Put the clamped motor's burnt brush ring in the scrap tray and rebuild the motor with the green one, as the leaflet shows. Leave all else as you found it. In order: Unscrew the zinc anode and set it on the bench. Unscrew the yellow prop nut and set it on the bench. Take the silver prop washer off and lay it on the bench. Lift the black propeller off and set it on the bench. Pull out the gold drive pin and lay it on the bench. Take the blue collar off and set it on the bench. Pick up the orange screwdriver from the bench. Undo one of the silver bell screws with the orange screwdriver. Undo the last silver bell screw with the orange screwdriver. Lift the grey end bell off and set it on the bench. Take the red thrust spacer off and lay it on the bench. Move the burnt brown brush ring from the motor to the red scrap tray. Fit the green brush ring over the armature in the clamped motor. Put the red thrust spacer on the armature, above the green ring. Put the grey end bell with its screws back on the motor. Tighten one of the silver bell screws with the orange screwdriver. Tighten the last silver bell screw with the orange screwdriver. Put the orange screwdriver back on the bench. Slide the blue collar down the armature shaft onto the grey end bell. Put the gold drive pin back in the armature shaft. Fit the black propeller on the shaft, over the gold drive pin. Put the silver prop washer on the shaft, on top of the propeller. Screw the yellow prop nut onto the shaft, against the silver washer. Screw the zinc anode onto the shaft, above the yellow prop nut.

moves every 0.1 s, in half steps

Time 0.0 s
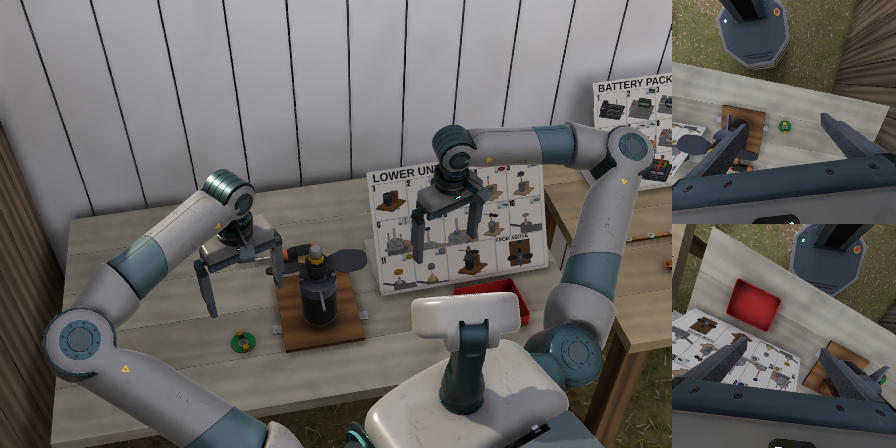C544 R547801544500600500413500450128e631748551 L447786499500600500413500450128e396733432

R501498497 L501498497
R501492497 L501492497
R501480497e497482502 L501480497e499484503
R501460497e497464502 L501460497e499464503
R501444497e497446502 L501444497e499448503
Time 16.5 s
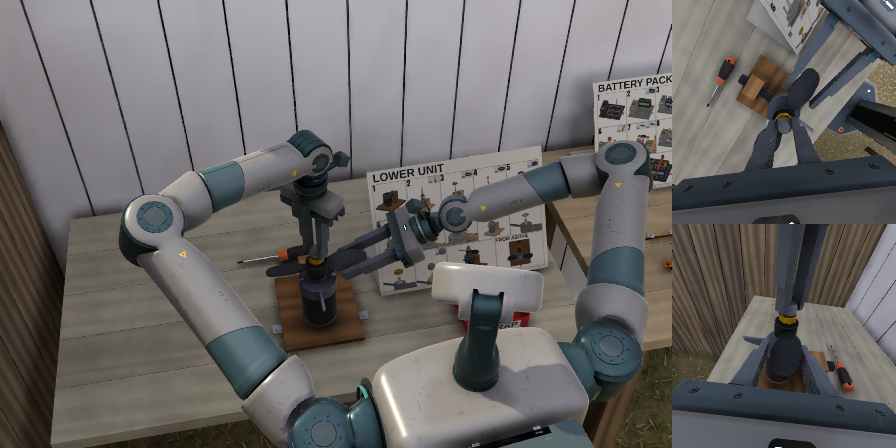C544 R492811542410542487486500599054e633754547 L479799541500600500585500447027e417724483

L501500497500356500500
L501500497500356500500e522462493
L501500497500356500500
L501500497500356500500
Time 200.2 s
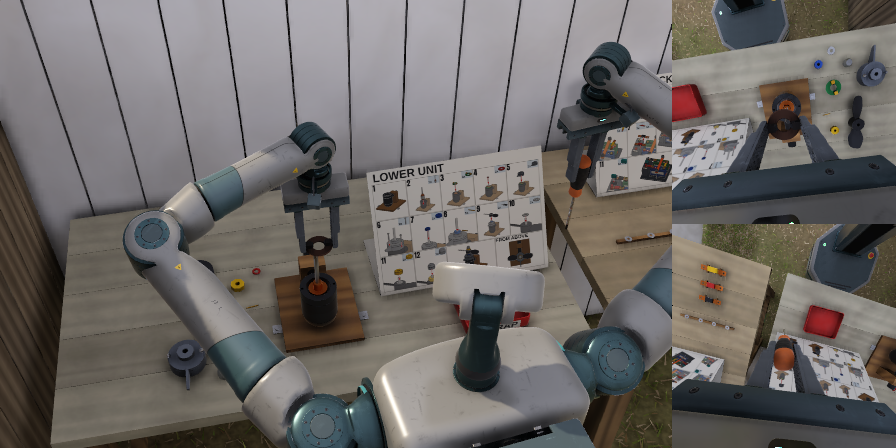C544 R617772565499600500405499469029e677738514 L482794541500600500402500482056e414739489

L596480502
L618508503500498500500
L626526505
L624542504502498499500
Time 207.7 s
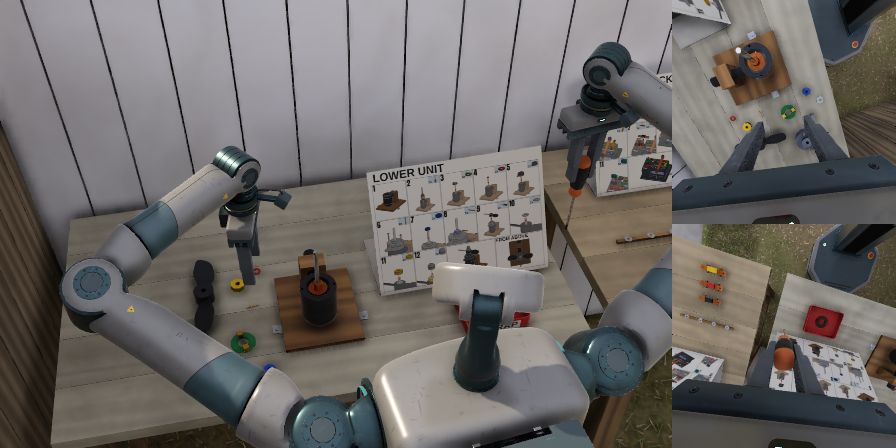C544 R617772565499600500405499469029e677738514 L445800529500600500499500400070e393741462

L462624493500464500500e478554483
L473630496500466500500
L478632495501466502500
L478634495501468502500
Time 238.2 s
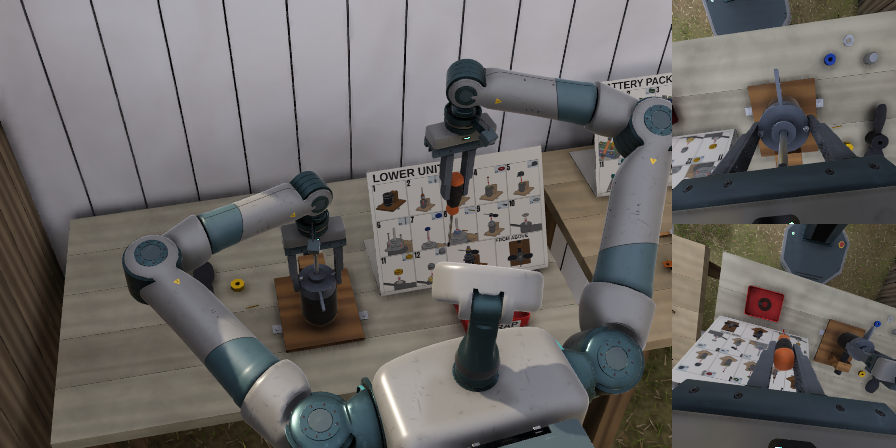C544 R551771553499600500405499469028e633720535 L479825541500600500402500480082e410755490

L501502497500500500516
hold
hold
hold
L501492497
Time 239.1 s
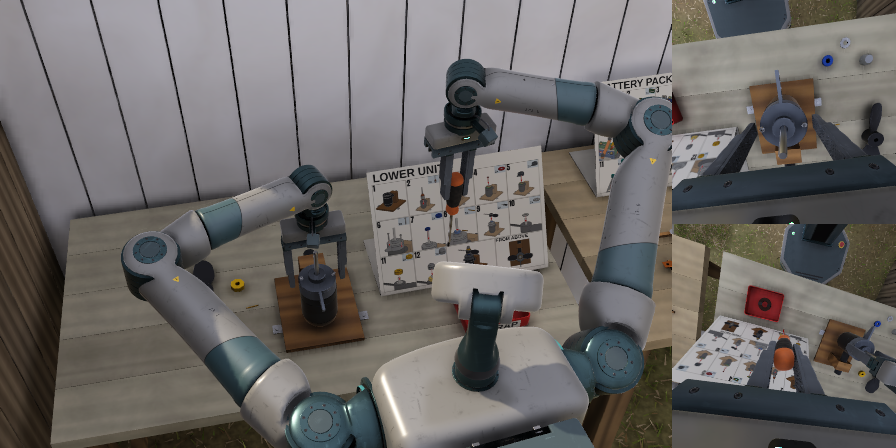C544 R551771553499600500405499469028e633720535 L479821541500600500402500480098e411751489

L501410497
R498498497 L501408497
R476498489 L502408499
R450500482 L498410497
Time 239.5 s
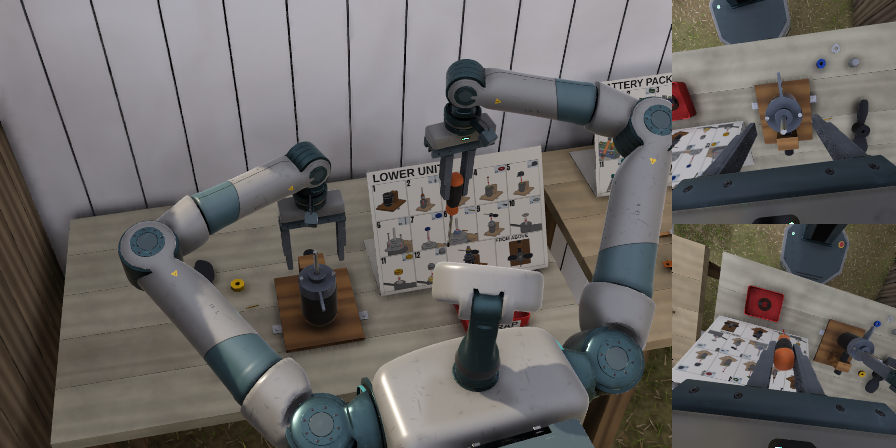C544 R551771553499600500405499469028e633720536 L479806541501600500402501480098e412744488

R420502471e423482514 L480420494
R394502461502502499500 L456436490
R381502455 L421462484e462488455
R374502452 L393486478e445504440
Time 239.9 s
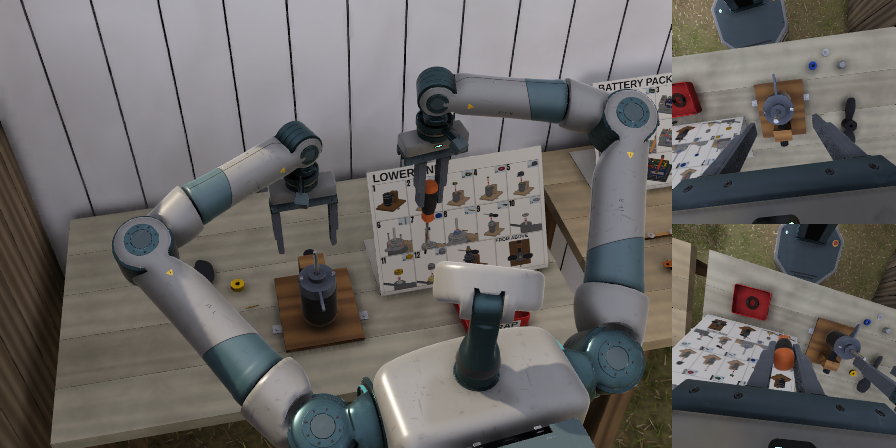C544 R538772549500600500405500469028e618716537 L475794540501600500402501480098e410739484

R375502454 L376512473
R377504456 L374528474501502502500
R378504454e382492497 L377542474
R379504456e382492490 L381552477
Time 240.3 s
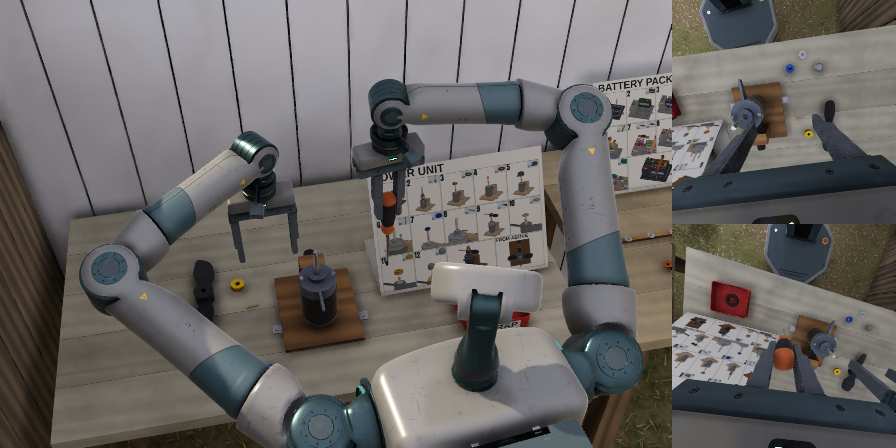C544 R514773541500600500405500469028e599714538 L452797536501600500402501481098e398743471

R383502458499502503500e380492484 L385558476498502501500
R383502461 L387560475
R387502465 L388562477
R392500472 L391558477
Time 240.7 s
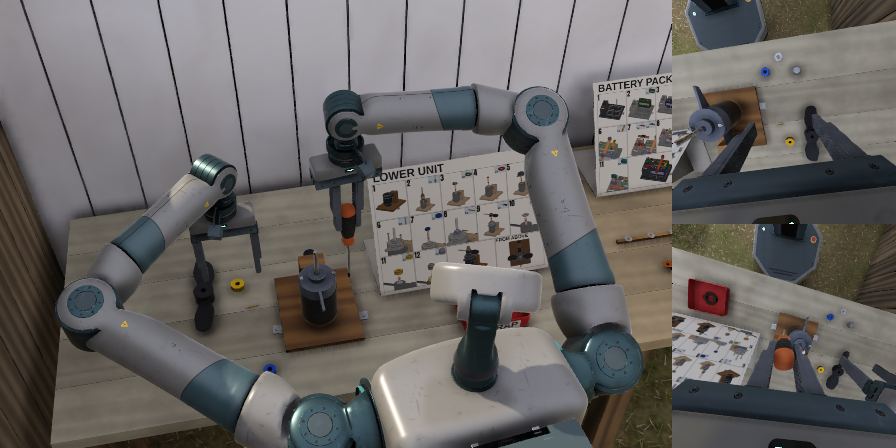C544 R494774534500600500405500470028e579713535 L433807532501600500402501482098e390751460

R399498479 L404552480501502502500e472532449
R404498488 L424540485e479518456
R422502507 L453524490e488510474
R442504528 Le495504489
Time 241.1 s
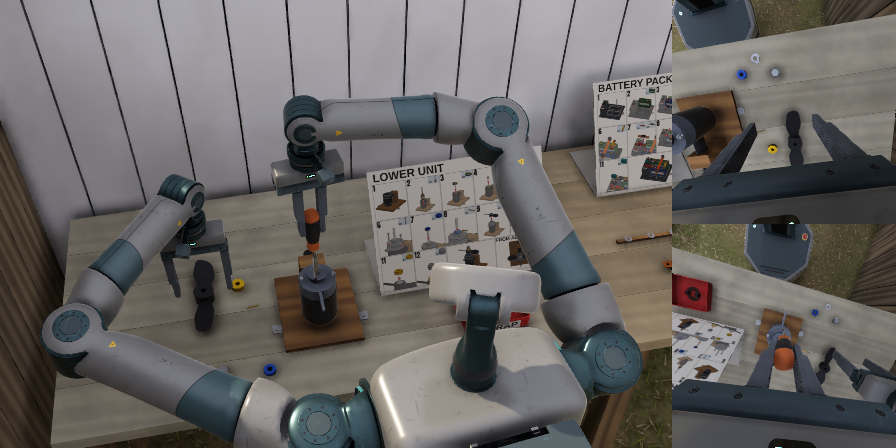C544 R477774532500600500405500470028e562715530 L418815529501600500402501483098e385755451

R461506544
R474506545
R486502533
hold
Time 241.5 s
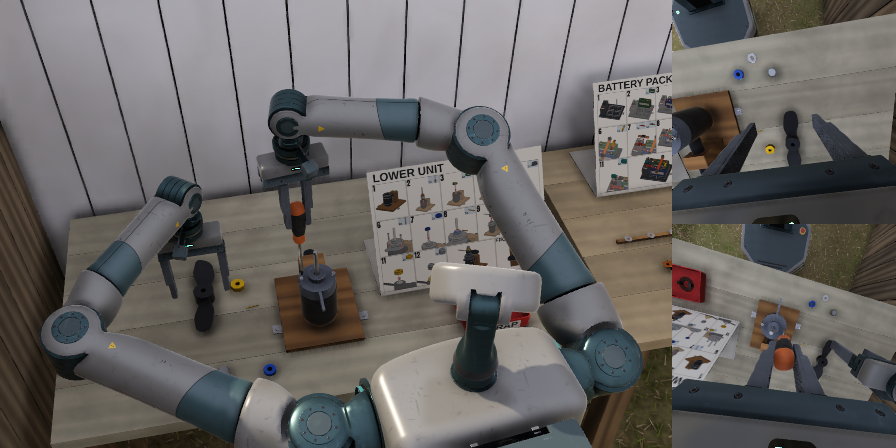C544 R471775539499600499405499470028e556718529 L417815530500600500402500482098e385755451

R499498503
hold
hold
hold
hold
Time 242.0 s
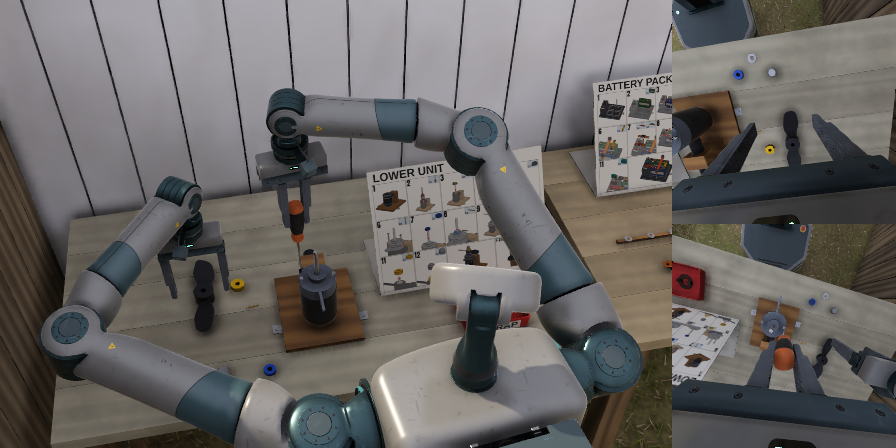C544 R470775540499600500405499470028e555719529 L417815529500600500402500482098e385755451

hold
L504498500
hold
hold
R503510498
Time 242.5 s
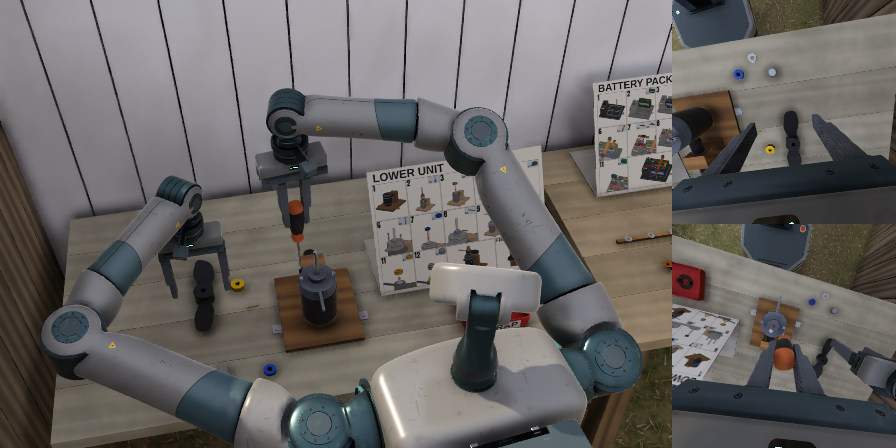C544 R470775540499600500405499470028e555719529 L417815530500600500402500482098e385755451

R503520498
R503528498 L503496498
R503524498
R505516497
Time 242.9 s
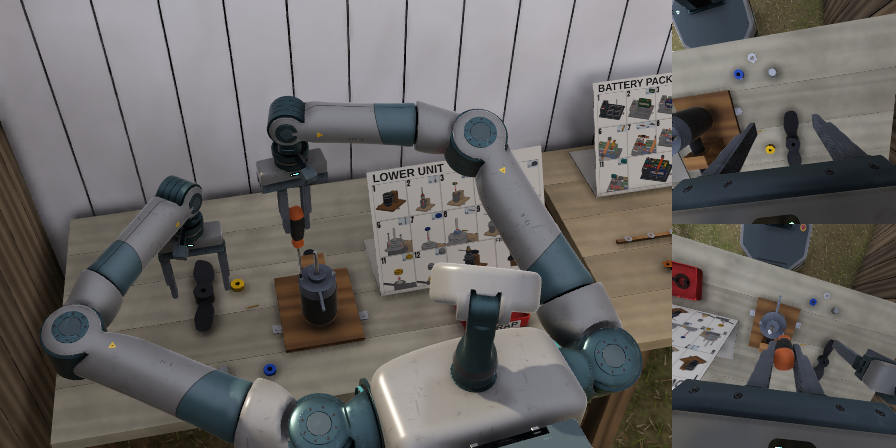C544 R470779540499600500405499470029e556720530 L417815530500600500402500482098e385755451

hold
hold
hold
R502506499499500498500
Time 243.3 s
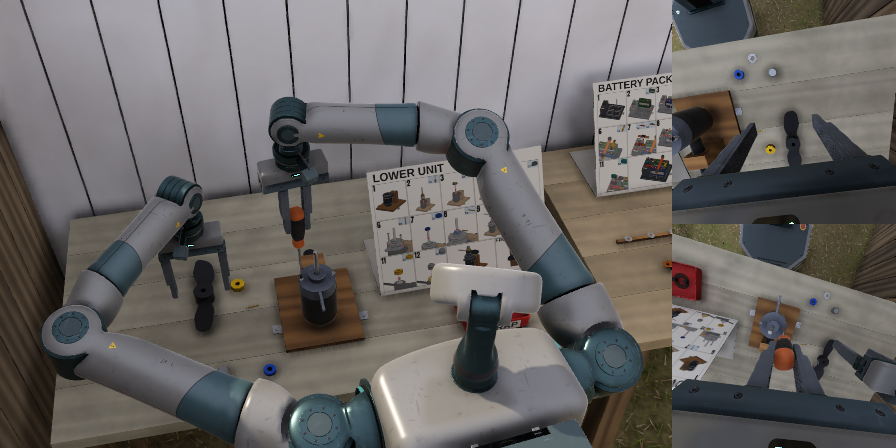C544 R471779539499600500404499470028e556720531 L418815529500600500402500482098e385755451

hold
R501506497
hold
R503506498500526500500e495496496
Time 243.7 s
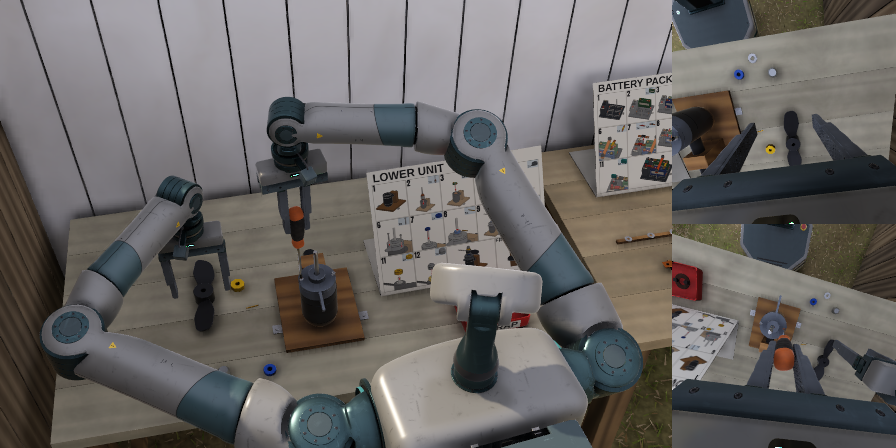C544 R470779539500600500404500471028e555721530 L418815529500600500402500482098e385755451

R503506498500570500500
R506506498498612501500
R506506498498634501500e496474483
R508506497498642501500
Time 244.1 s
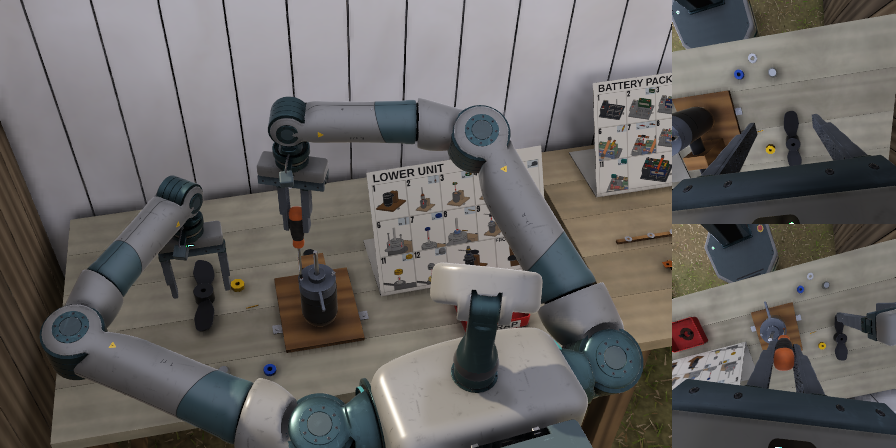C544 R471780539499600500405499530028e556717529 L418815529500600500402500482098e385755451

R502506496499644498500
R502506496499646498500
R501504494499646498500e486470471
R503504493500646500500
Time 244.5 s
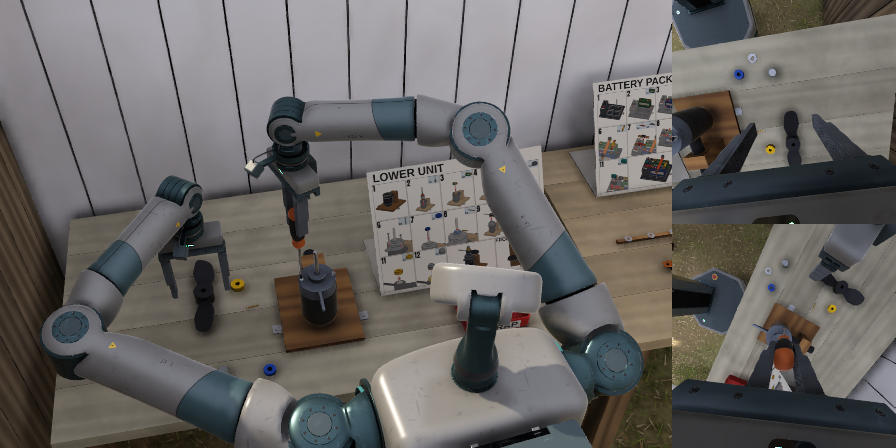C544 R471780539500600500458500591028e555711524 L418815530500600500402500482098e385755451

R503504493500646500500
R503504493500646500500e486468464
R504504495498646501500
R504504495498646501500
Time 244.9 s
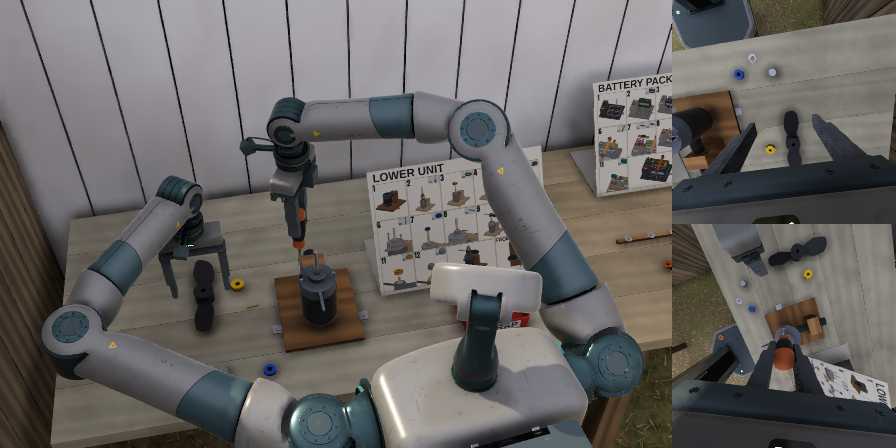C544 R471780539499600500540500592028e554705518 L418815529500600500402500482098e385755451

R500504493500646500500e475472457
R500504496499644498500
R498504497499644498500
R500502496500642500500e467478452
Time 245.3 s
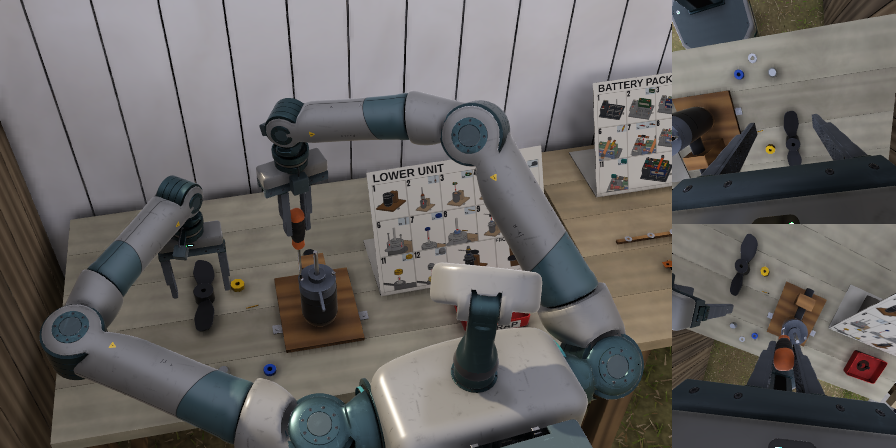C544 R471780539500600500591500542028e551700511 L418815530500600500402500482098e385755451

R500502496500640500500
R501502497500636500500e476492470
R501502497500634500500e485504491
R501502497500632500500e490510504
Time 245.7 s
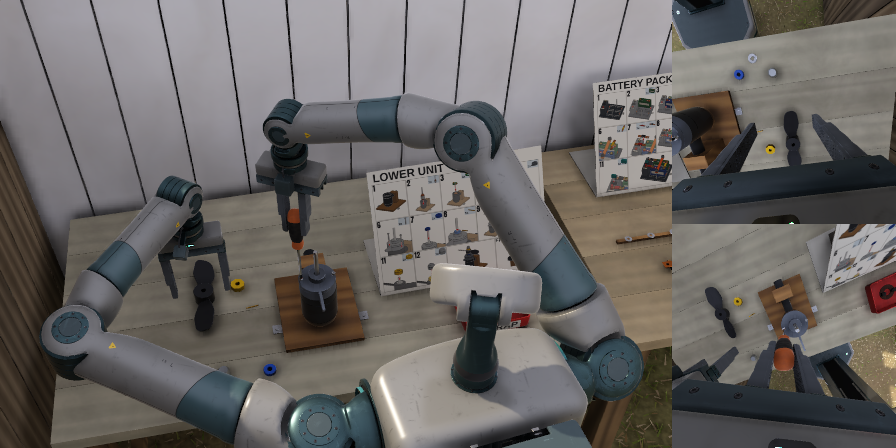C544 R470780538500600500590500456028e548696505 L417815529500600500402500482098e385755451

R503502501498632501500e494510509
R503502501498626501500e493510507
R503494501498580501500e499514517
R502488496500520500500e509526537
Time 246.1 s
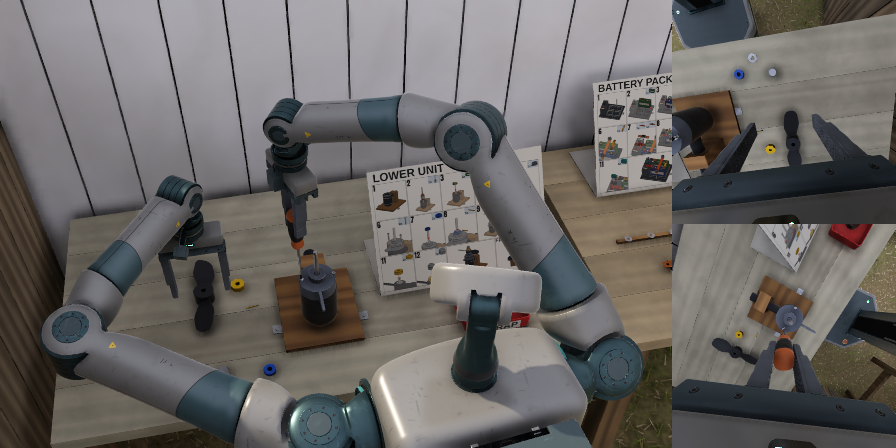C544 R470780539499600500548500412028e548697506 L418815530500600500402500482098e385755451

R502486496500450500500e518536555
R504488495500400500500e520542561
R504494500500370500500e516542554
R505496497500358500500
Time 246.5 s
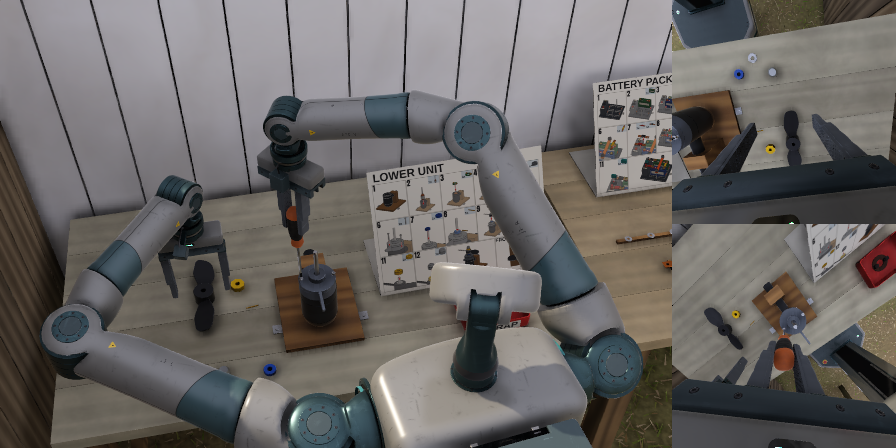C544 R470778538500600500587500450029e552702514 L418815530500600500402500482098e385755451

R505498497500356500500
R505498497500356500500
R508498497501358502500
R509498499501358502500
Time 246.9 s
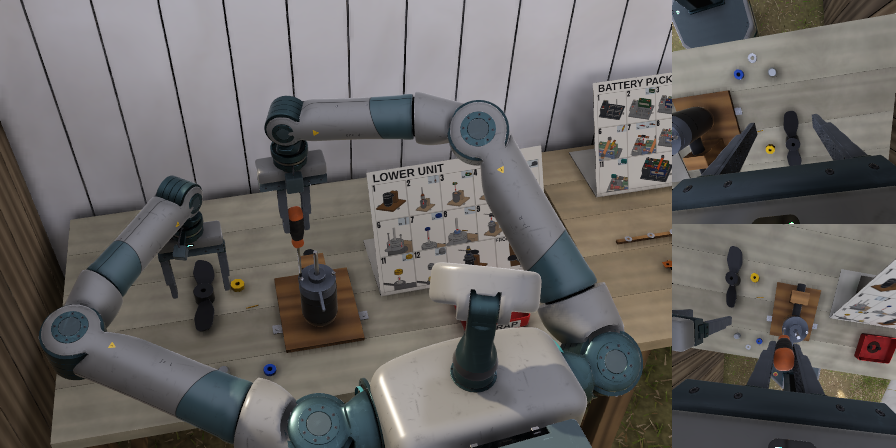C544 R470778538500600500595500530029e555708521 L417815530500600500402500482098e385755451

R507498500501356502500
R504498500500356500500e497540528
R503498501500356500500
R503498501500356500500
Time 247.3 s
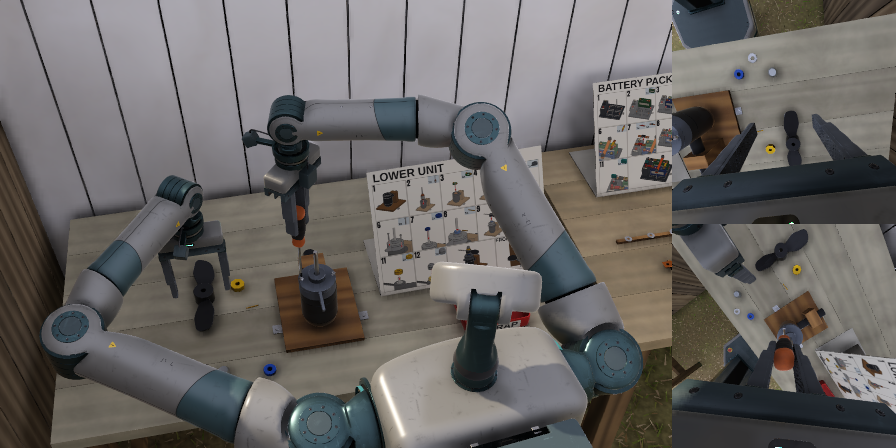C544 R471778539500600500542500591029e556713526 L418815530500600500402500482098e385755451

R503498501500360500500e495528515
R503498501500364500500
R501498502500364500500
R504498500501360502500
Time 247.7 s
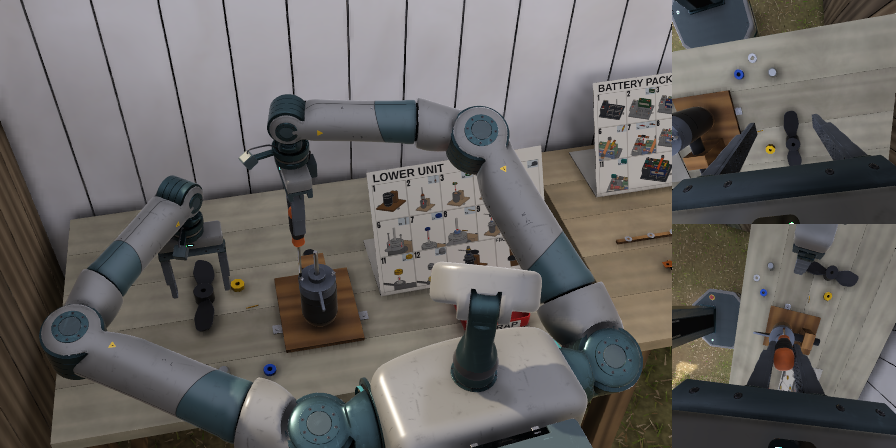C544 R471778539500600500473500596029e556718529 L418815530500600500402500482098e385755451

R504498500501358502500
R503498498503356501500
R500498500502356499500e485530507
R499498498502356499500
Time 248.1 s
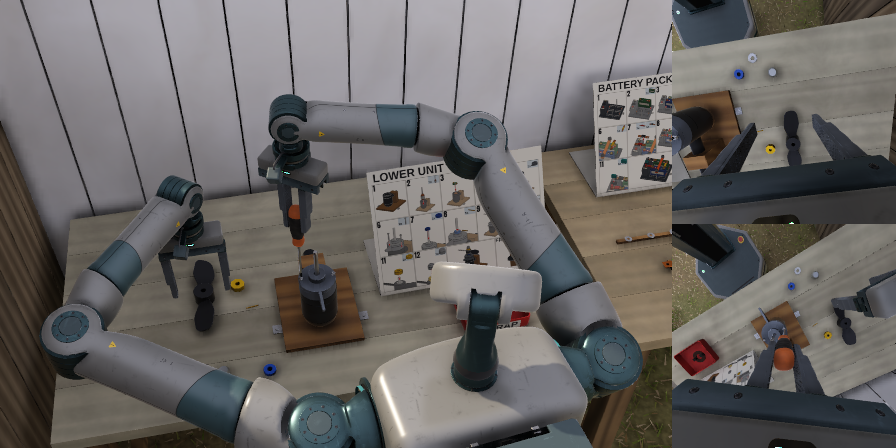C544 R471778539499600500411499545029e556723532 L418815530500600500402500482098e385755451

R499498498502356499500
R502498499500358500500
R503498501500388500500
R503498498500434500500
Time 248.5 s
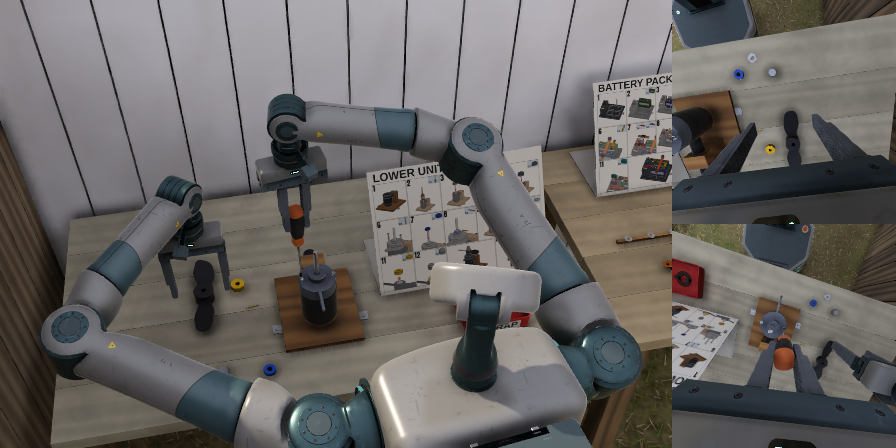C544 R470778540500600499407499463029e554728533 L418815530500600500402500482098e385755451

hold
hold
hold
hold
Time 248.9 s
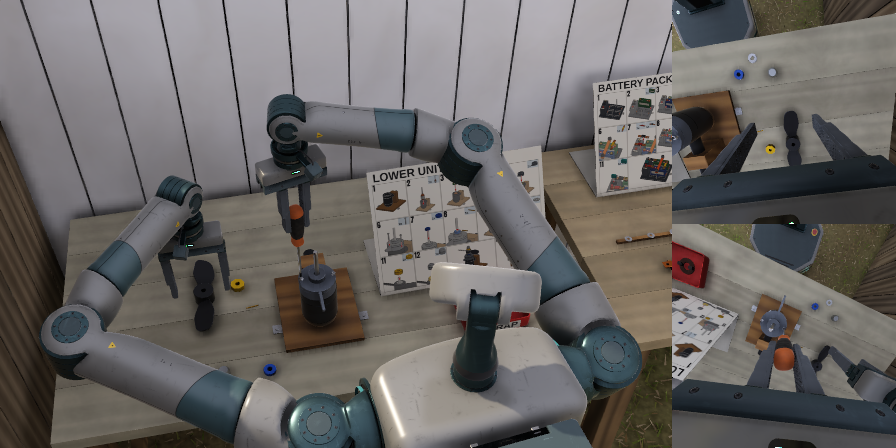C544 R470778539500600500410500457028e554728534 L417815530500600500402500482098e385755451

R502506499500492500500
R503514501500484500500
R502514499
hold
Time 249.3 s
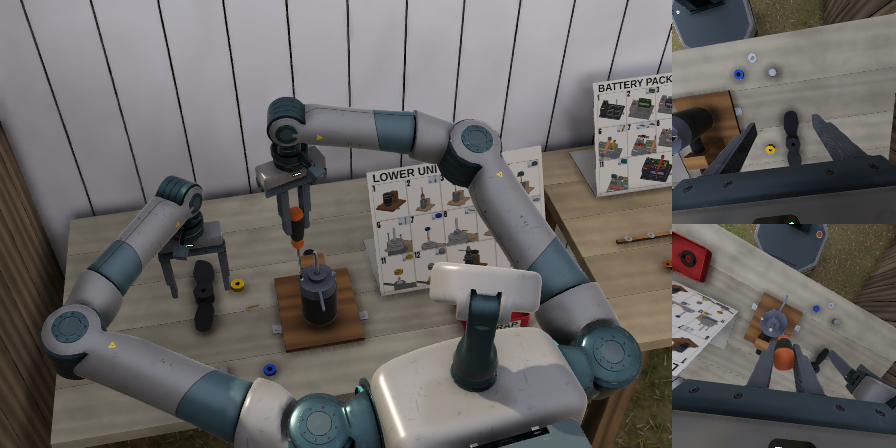C544 R470780540500600500413500451028e554729534 L418815530500600500402500482098e385755451

hold
hold
R504504500500546500500
R504504500500592500500
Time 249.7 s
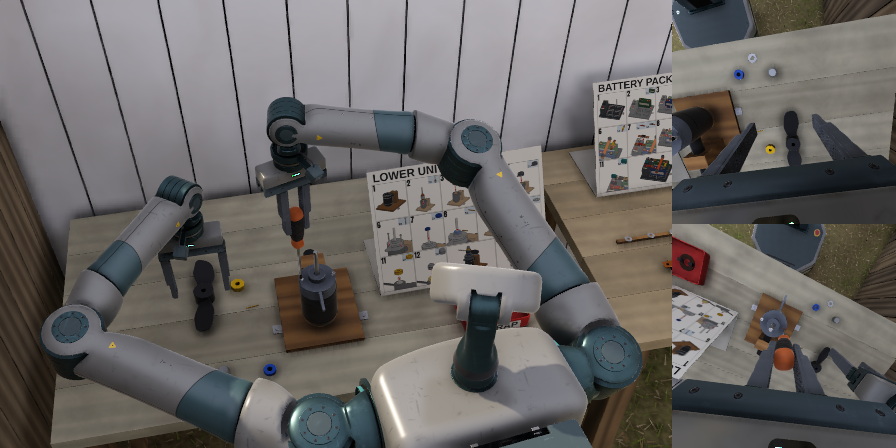C544 R470780540500600500408500461028e554729534 L418815530500600500402500482098e385755451

R506504498500630500500e504478491
R506504498500642500500
R505504497500646500500
R507504496500646500500
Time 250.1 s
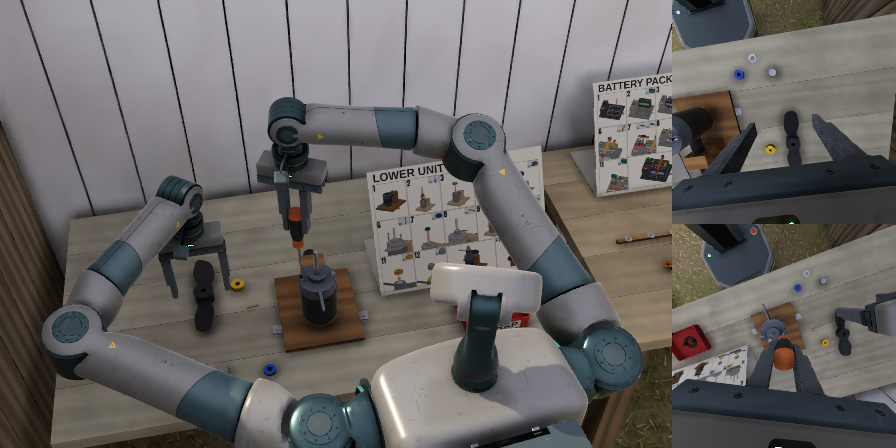C544 R471780539500600500408500539028e555725532 L418815529500600500402500482098e385755451

R504502495500646500500
R508502497498646501500
R505502497498646501500e499472484
R505502497498646501500
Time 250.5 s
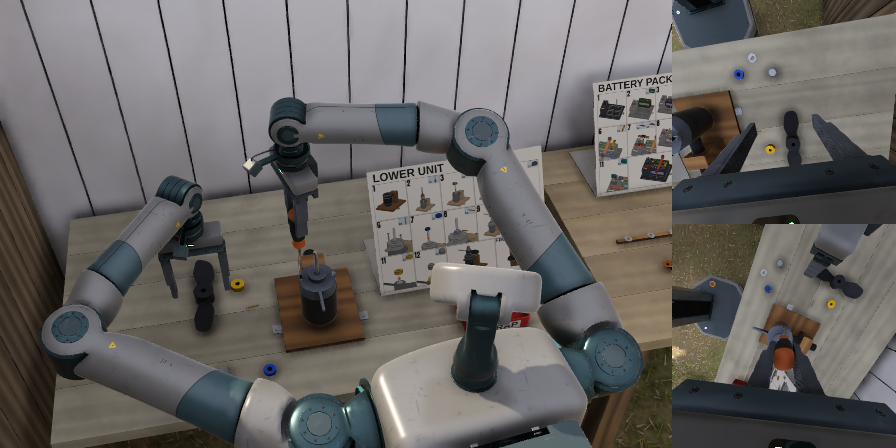C544 R471780539499600500467500594028e556720531 L418815530500600500402500482098e385755451

R503502493500646500500
R503502493500646500500
R503502493500646500500
R502502496498646501500e490468473
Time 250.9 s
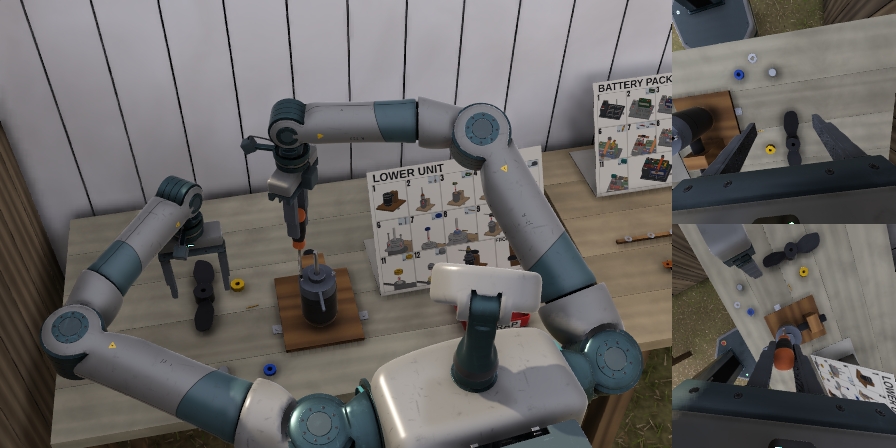C544 R471780539499600500548500588028e556714527 L418815529500600500402500482098e385755451

R502502496498646501500
R498502494500646500500
R498502497499646498500
R498502497499646498500
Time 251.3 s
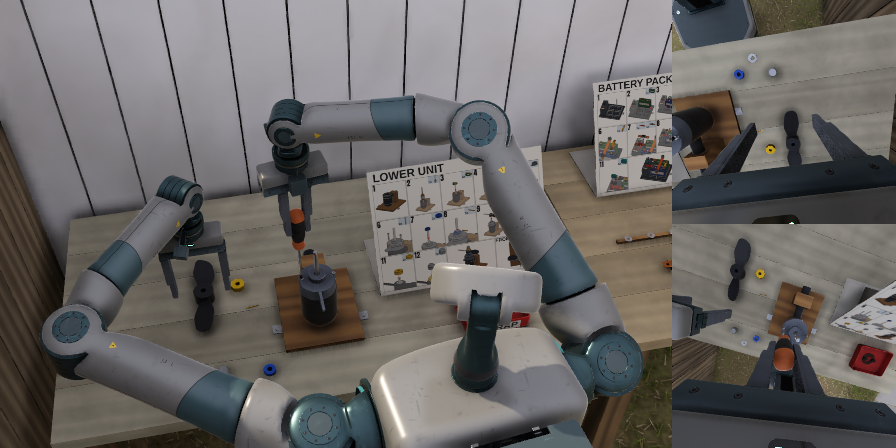C544 R471780538500600500594500533028e555708521 L418815530500600500402500482098e385755451

R502502499498646501500
R499502498500646500500e480470461
R499502498500646500500
R501500497500636500500
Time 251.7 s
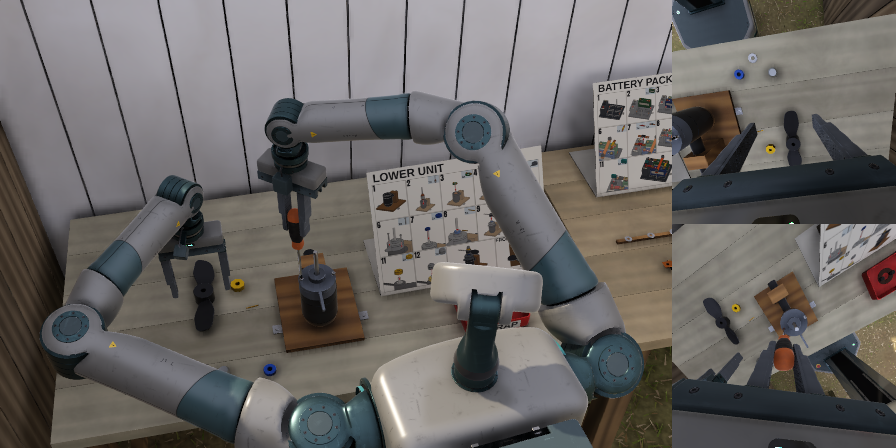C544 R470780539499600500582500443028e553702515 L418815530500600500402500482098e385755451

R502494499500582500500e486496485
R502488499500518500500e496514509
R503488498500444500500
R504490495500398500500
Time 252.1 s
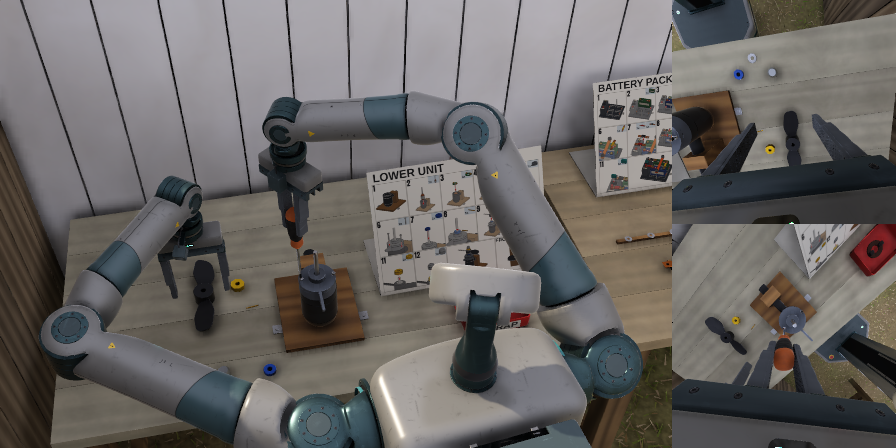C544 R470779538500600500578500437028e552702514 L417815530500600500402500482098e385755451

R507494496500368500500
R505496497500360500500
R508496497501356502500
R508498497501356502500
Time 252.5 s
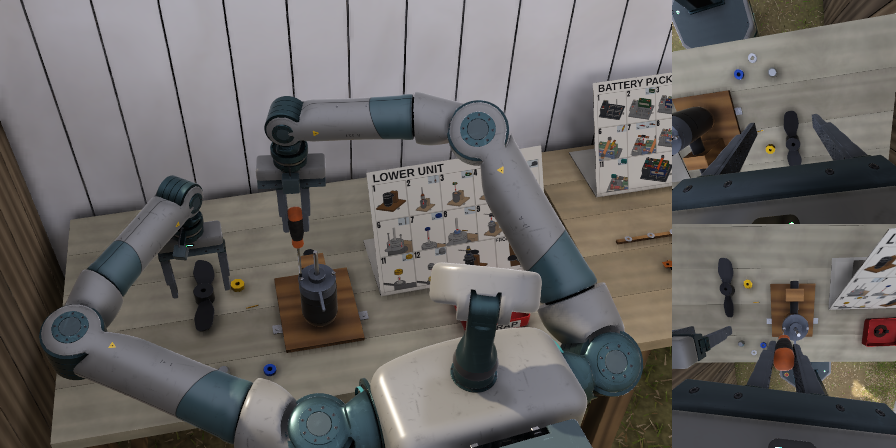C544 R470778538500600500600500503029e555708521 L418815530500600500402500482098e385755451

R509500499501356502500
R506498501500356500500
R506498501500356500500e496540527
R503498501500356500500
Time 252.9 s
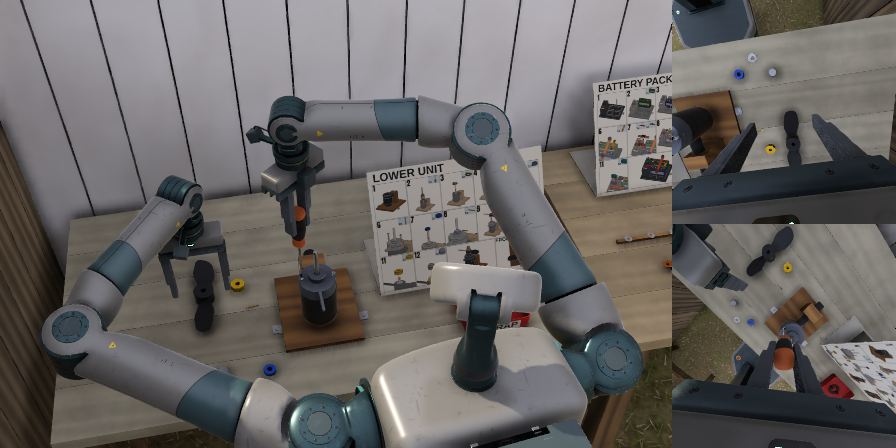C544 R471779539500600500557500582029e556714527 L418815530500600500402500482098e385755451

R503498501500360500500e494526513
R503498501500364500500
R506498501501364502500
R503498501501362502500
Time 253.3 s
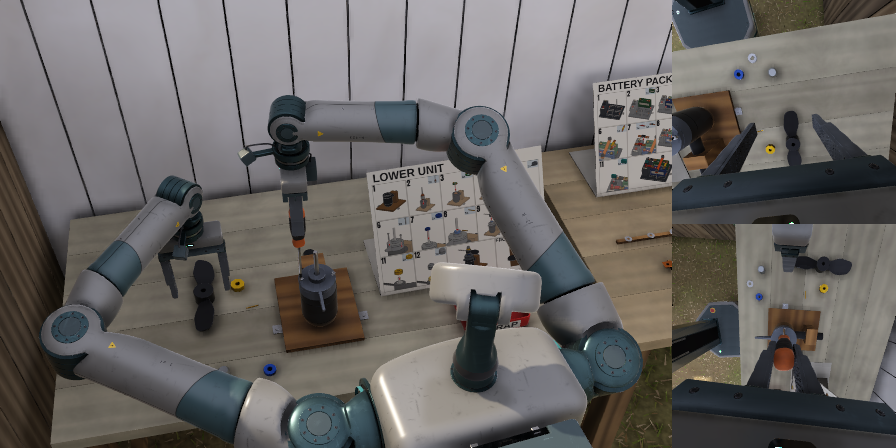C544 R471779539499600500481500598029e556718529 L417815529500600500402500482098e385755451

R503498498503358501500
R500498500502356499500e485532510
R500498500502356499500
R501498502500356500500
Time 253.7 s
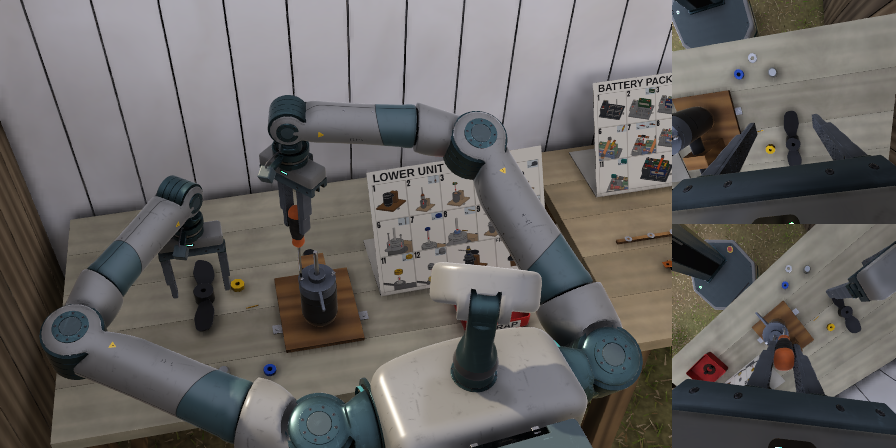C544 R471779539500600500420500560029e556723532 L418815530500600500402500482098e385755451

R500498500500356500500
R501498502500356500500
R498498497502356499500
R498498494502358499500
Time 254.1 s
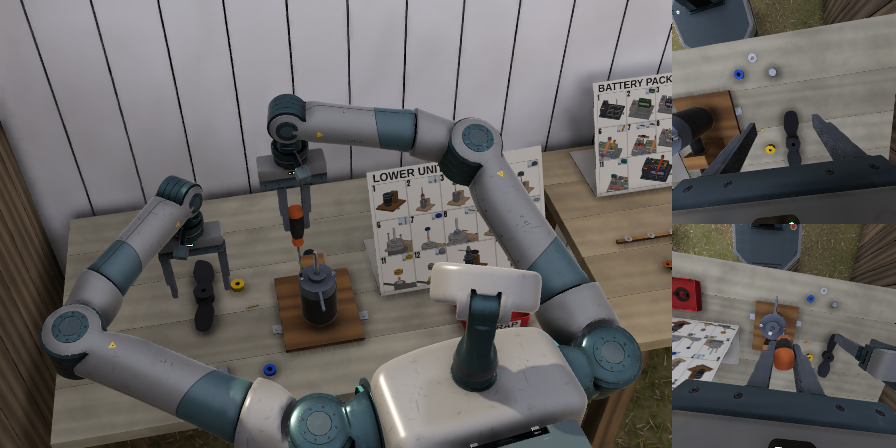C544 R470779540500600499402500482029e554728534 L418815530500600500402500482098e385755451

R500498493503392501500
R503498498500438500500
hold
R504498500500494500500
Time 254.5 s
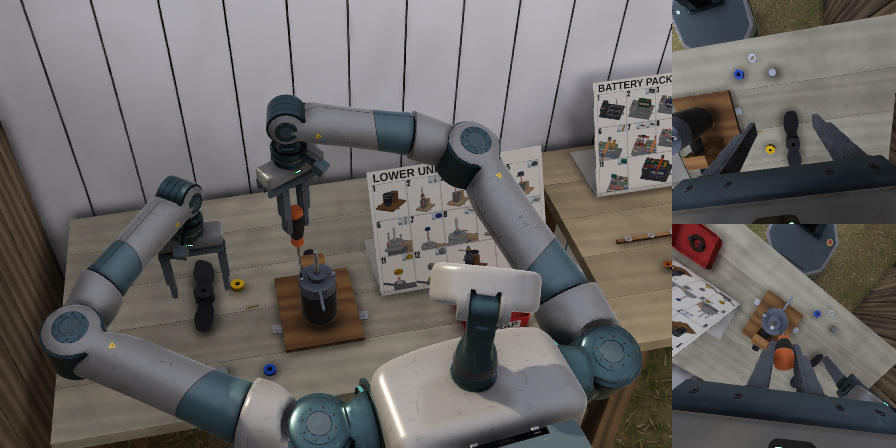C544 R470779540500600500421500439028e553730534 L418815530500600500402500482098e385755451

hold
hold
hold
R502506499500492500500
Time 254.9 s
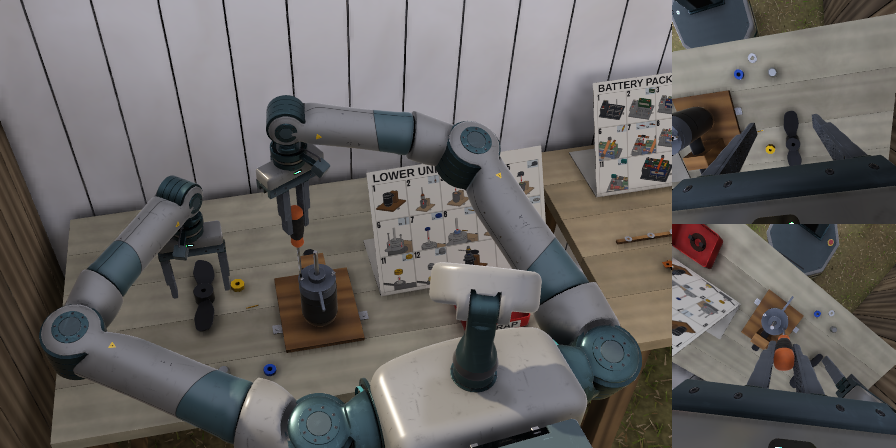C544 R470779539500600500421500438028e553730534 L417815530500600500402500482098e385755451

R502512499500486500500
R501514497500486500500
hold
hold
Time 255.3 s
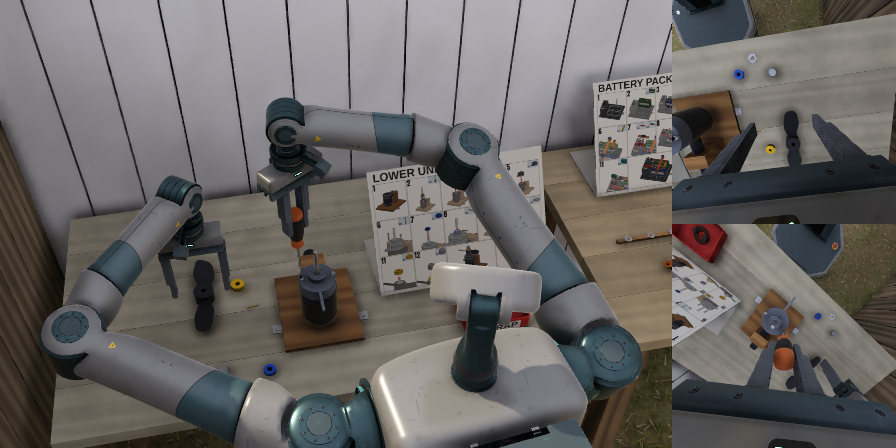C544 R470780539500600500426500433028e553731534 L418815529500600500402500482098e385755451

hold
hold
R506504501498546501500e502494499
R507504500499592503500
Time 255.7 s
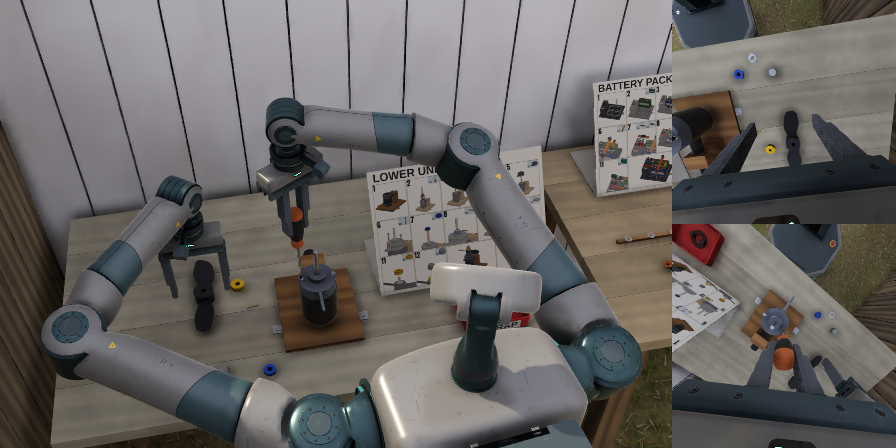C544 R470780539500600500419500442028e553731534 L418815530500600500402500482098e385755451

R508504497501630502500
R506504498500642500500
R505504497500646500500
R506504498498646501500
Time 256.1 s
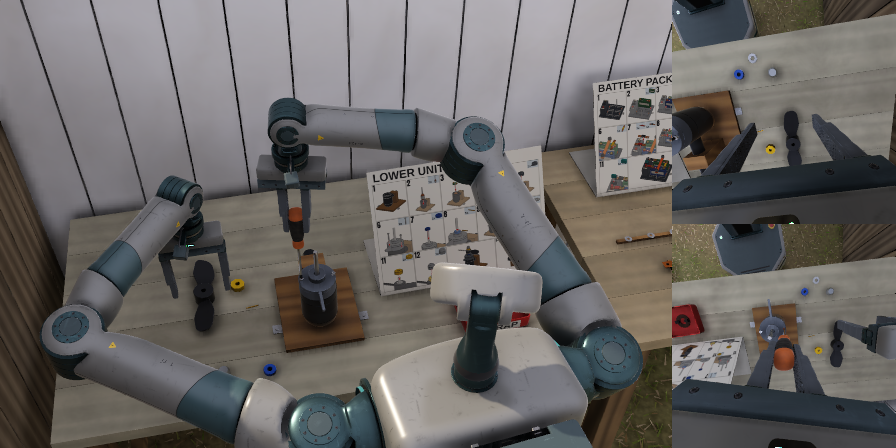C544 R470780539500600500400500507028e555727534 L418815529500600500402500482098e385755451

R508504497498646501500e501474490
R505504497498646501500
R507504496498646501500
R503504493500646500500
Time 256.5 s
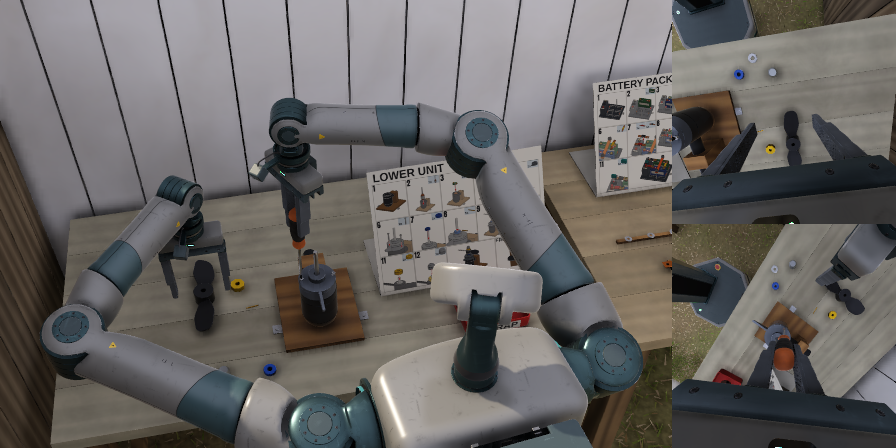C544 R471780539499600500447499585028e556722532 L418815530500600500402500482098e385755451

R503504493500646500500
R502504496497646499500
R504504495498646501500e494470480
R502504496498646501500
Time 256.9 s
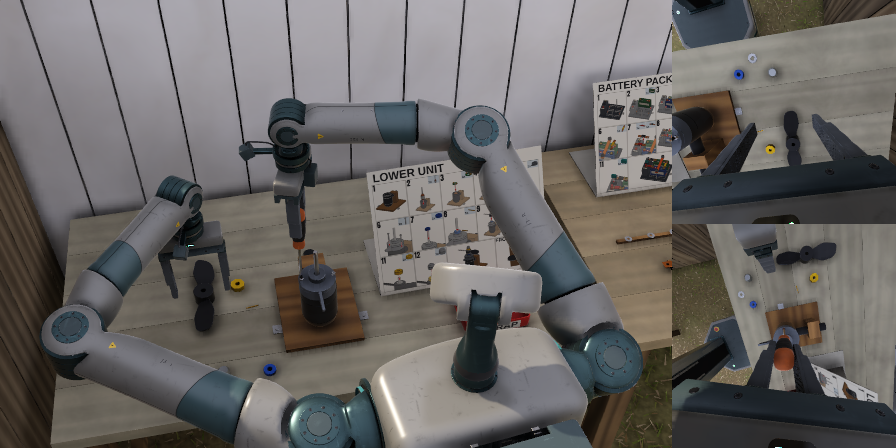C544 R471780539500600500527500596028e556717529 L418815530500600500402500482098e385755451

R500504493500646500500
R500504493500646500500
R498504494500646500500
R501504497498646501500e487468468
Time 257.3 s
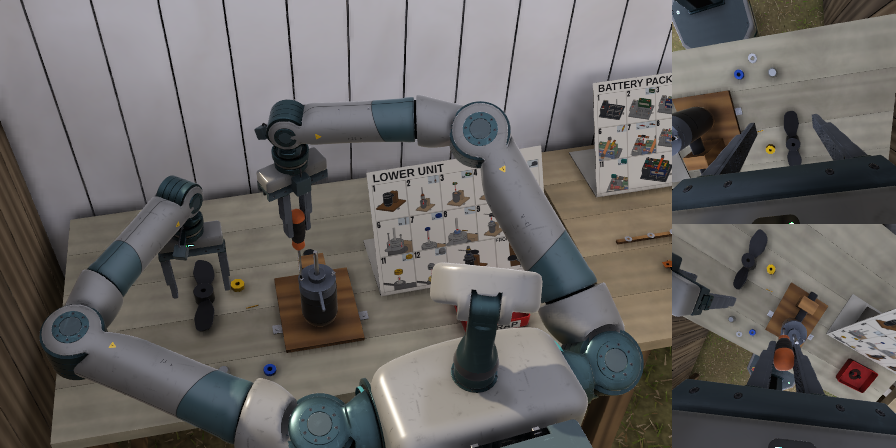C544 R471780538500600501590500544028e555711524 L418815529500600500402500482098e385755451

R499504498498646501500
R499504498498648501500
R498504497500648500500
R499502498500636500500
